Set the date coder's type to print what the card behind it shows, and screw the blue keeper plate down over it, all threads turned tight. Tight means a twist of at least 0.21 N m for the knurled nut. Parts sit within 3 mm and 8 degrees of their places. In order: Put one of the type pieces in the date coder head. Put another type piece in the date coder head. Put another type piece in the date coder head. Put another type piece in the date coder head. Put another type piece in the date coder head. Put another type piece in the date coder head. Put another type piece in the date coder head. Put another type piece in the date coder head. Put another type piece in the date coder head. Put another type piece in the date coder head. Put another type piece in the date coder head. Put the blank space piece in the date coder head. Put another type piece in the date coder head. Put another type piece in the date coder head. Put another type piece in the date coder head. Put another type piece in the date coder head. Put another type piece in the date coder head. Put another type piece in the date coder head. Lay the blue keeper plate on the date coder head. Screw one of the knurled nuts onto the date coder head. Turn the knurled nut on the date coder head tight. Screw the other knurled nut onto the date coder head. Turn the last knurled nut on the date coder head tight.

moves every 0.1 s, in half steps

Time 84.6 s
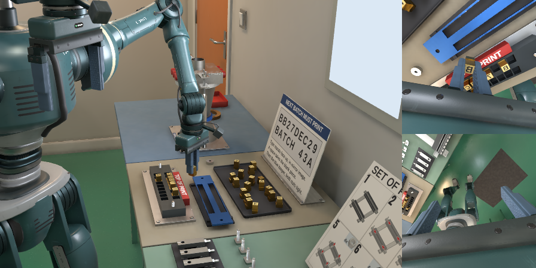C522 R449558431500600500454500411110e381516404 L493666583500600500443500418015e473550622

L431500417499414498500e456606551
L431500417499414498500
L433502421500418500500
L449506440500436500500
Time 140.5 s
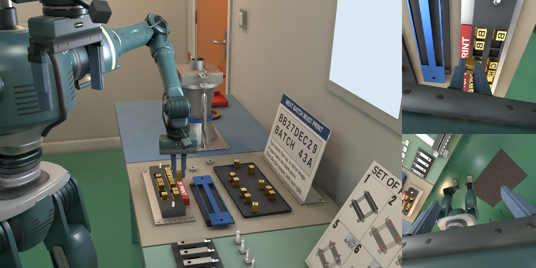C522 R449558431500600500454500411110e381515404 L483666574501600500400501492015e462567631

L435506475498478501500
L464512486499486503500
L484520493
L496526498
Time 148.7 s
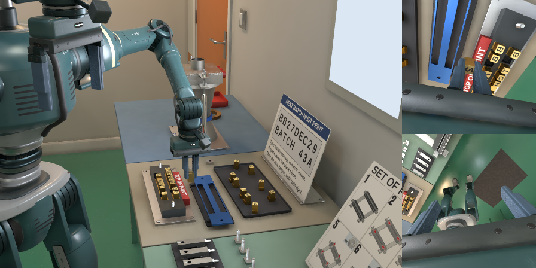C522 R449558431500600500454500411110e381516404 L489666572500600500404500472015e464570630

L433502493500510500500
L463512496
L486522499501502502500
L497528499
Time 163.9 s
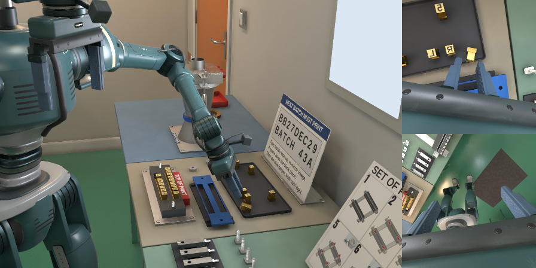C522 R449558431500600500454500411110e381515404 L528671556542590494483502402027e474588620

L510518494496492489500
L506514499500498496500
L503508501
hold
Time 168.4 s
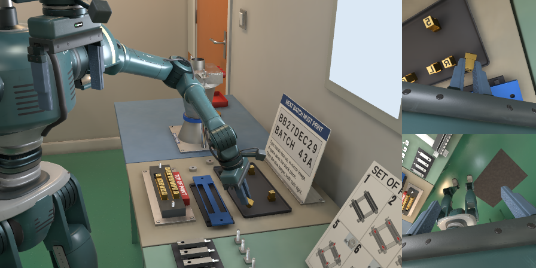C522 R449558431500600500454500411110e381515404 L534676555530595512460524412015e481595611

L512496500552552553500
L512498500548554558500
L510500501544552560500
L510500501537550564500
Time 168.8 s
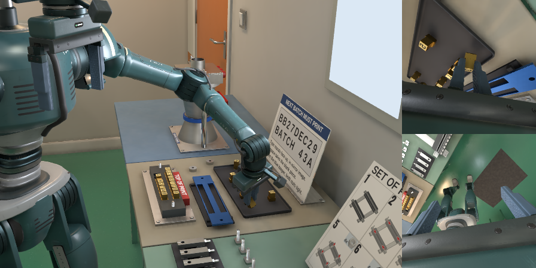C522 R449558431500600500454500411110e381515404 L536676555497591541419522445015e492598591

L510502501531544561500
L510502501521532548500
L505504501513520530500
L504510502506510515500
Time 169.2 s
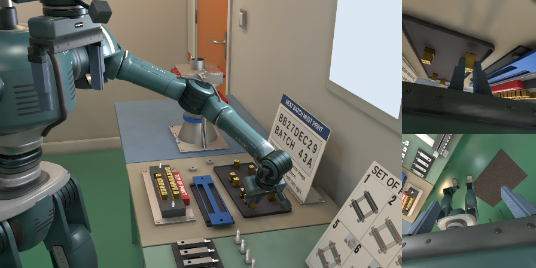C522 R449558431500600500454500411110e381515404 L538677555480580556406500466015e496601570

L501514502
L501510502
hold
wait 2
L500502500
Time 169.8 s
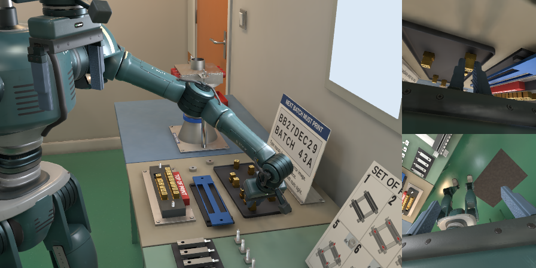C522 R449558431500600500454500411110e381515404 L538678556480580556406500466015e496602568

L500506500
L500508500
L500510500
L500500500
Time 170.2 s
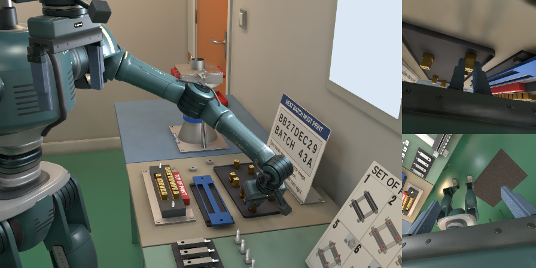C522 R449558431500600500454500411110e381515404 L538679556480580557406500466015e496602566

hold
hold
hold
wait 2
L500500500500500500510
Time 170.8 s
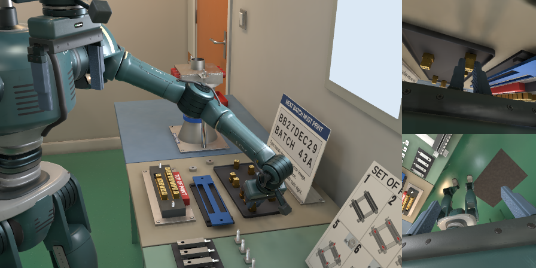C522 R449558431500600500454500411110e381515403 L538679556480580556406500466015e496602567

hold
hold
hold
L500498500
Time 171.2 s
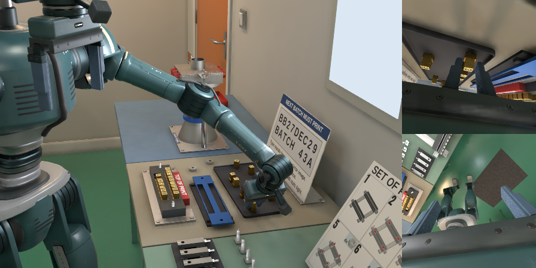C522 R449558431500600500454500411110e381515404 L538679556480580556406500466025e496602567

L501490495
L502480492
L504470491
L504468491497500499500
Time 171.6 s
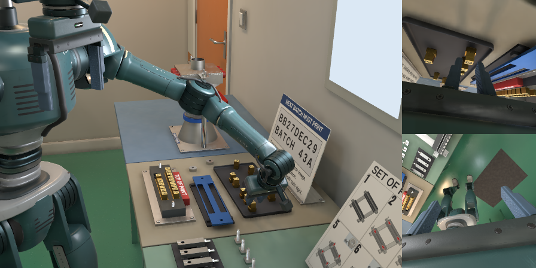C522 R449558431500600500454500411110e381515404 L539674554480580556406500466025e497600568

L501478495491500496500
L499492503480500493500
L498502508465500488500
L496504509451500482500
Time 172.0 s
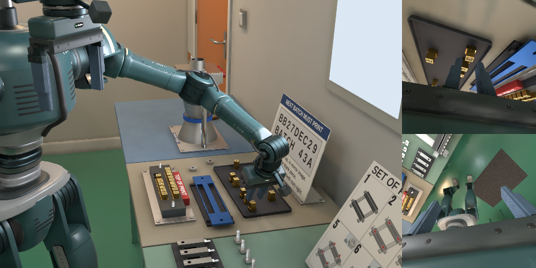C522 R449558431500600500454500411110e381515404 L538673554485589543406500466025e496597580

L496506509442500480500
L496508509445500481500
L499506505459500485500
L499504503473500490500
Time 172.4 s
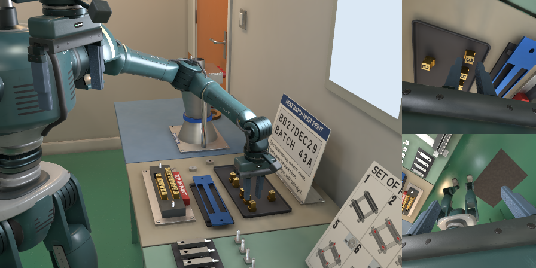C522 R449558431500600500454500411110e381515404 L538674556499600503406500467025e487594603

L500504500488500495500
L501502502
hold
hold
hold
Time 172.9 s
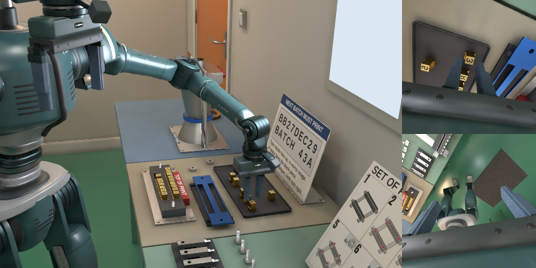C522 R449558431500600500454500411110e381515403 L538674556500600500406500466025e486594605

hold
L499502498
hold
L498502501
hold
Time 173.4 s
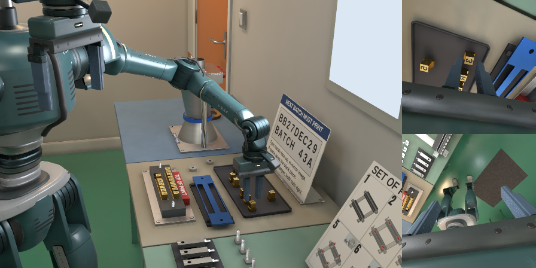C522 R449558431500600500454500411110e381515404 L537675556500600500406500466025e486594605

hold
L500500500498500501500
L502504499
L502512496
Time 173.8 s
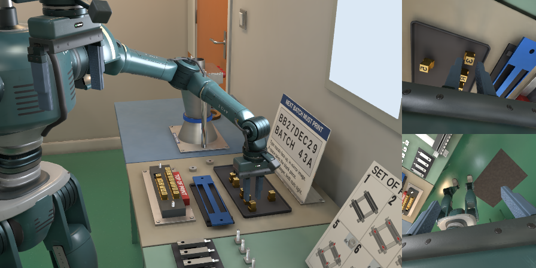C522 R449558431500600500454500411110e381515404 L538675556500600500406500467025e486594605

L501520495
L501528497
L502526499
L501518502
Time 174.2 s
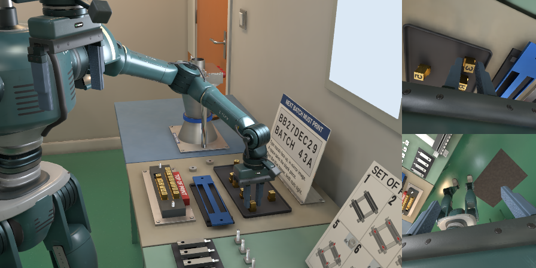C522 R449558431500600500454500411110e381515404 L538680556500600500406500466025e486596603

L500508500
hold
L500500500500500500475
hold
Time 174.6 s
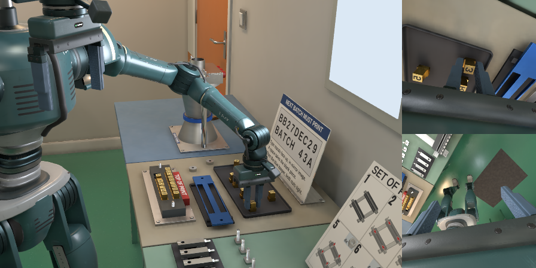C522 R449558431500600500454500411110e381515404 L538681556500600500406500466018e486597602

hold
hold
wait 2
L500492500
L500476500
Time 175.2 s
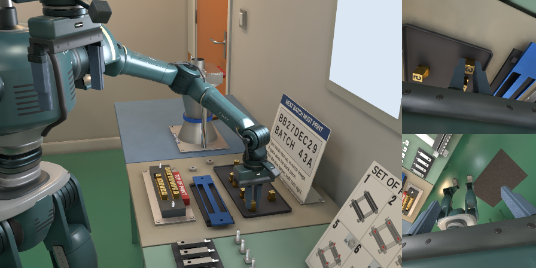C522 R449558431500600500454500411110e381515404 L538681556500600500406500466015e486597603

L500456500
L498436501
L487436505
L470460515
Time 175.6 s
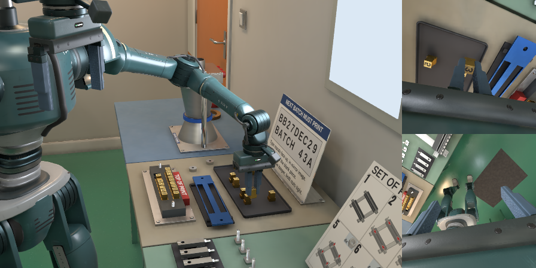C522 R449558431500600500454500411110e381515404 L537669556500600500406500467015e485591607

L445480529500502500500
L418494543500504500500
L397500553500506500500
L386500559501506502500
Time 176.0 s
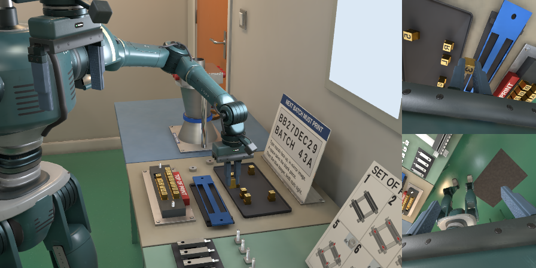C522 R449558431500600500454500411110e381515404 L523666563501600500405501468015e476583620

L381500562501504502500
L381500562500504500500
L379502563498506501500
L380500560499506503500
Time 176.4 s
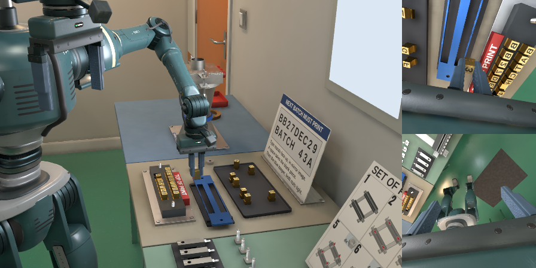C522 R449558431500600500454500411110e381515404 L497666577501600500404501472015e462566631

L384500558501506502500
L393500555e452436509
L413502546500504500500
L437506532
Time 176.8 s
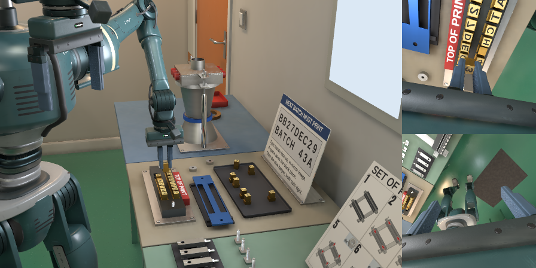C522 R449558431500600500454500411110e381516404 L470666591501600500403501477015e452552634

L463516519
L484526509
L498526504
L500520500
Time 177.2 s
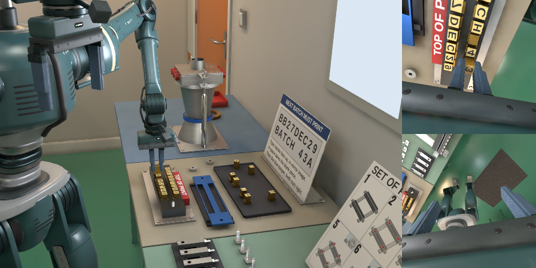C522 R449558431500600500454500411110e381516404 L465671594500600500403500477015e452553634

L500512500
hold
hold
hold
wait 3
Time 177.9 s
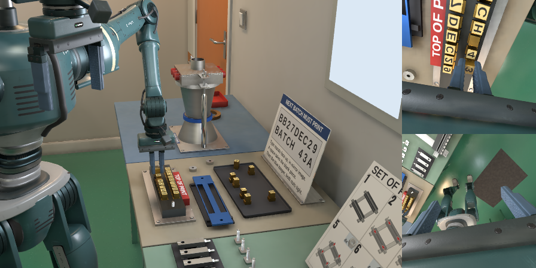C522 R449558431500600500454500411110e381516404 L465672594500600500403500477015e453555634

L503500501
hold
hold
hold
L499502498
